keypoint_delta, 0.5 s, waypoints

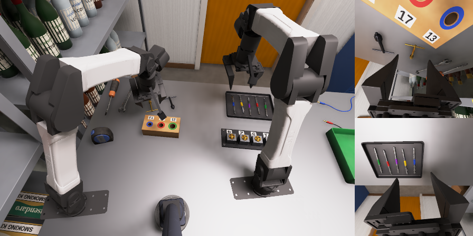R 243 508 512, 3 100 3, -100 3 -8, 75. L -106 579 483, -12 92 37, -95 0 -30, 69. Camera 635, 0 81 58, 100 0 0

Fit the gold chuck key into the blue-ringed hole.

L501502502498499501497499503
